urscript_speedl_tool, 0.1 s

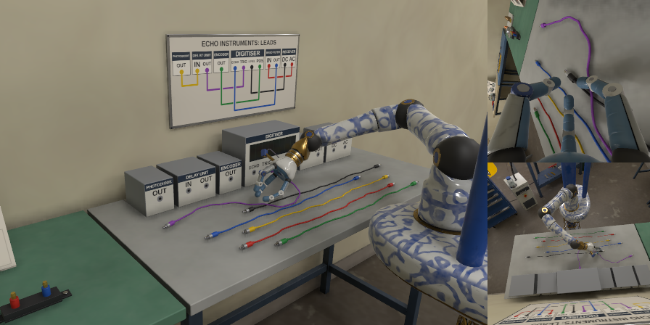R 66 522 1218, -67 58 -47, 47 82 33, 30, tips 0 -23 146, 20 12 147, -20 11 147. Base. Camera 1435, 1 33 95, 100 -2 0

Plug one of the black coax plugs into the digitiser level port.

speedl(in_tool([-0.001, 0.016, 0.035, -0.01, -0.05, -0.07]), a=5)
rq_move(202)
set_thumb([0.000, 0.000, 0.000])
set_index([0.000, 0.000, 0.000])
set_middle([0.000, 0.000, 0.000])
set_base([0.000, 0.000, 0.00])
